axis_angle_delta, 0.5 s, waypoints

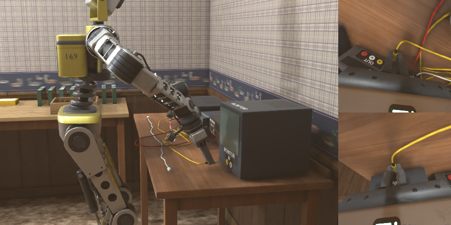R 397 -395 40, 43 -10 -90, 5 99 -9, 11. L 432 -112 50, 35 -24 -91, -7 96 -28, 11. Base. Camera 9 -1716 489, 18 96 -20, 98 -18 -1

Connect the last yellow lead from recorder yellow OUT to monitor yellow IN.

right position: 1.5 0.0 -0.2; rotation: -0.13 -0.01 0.99 5.4; gripper: 0.0
left position: 3.7 -3.8 -1.1; rotation: -0.23 -0.01 -0.97 6.8; gripper: 0.0
base: 0.0 0.0 0.0
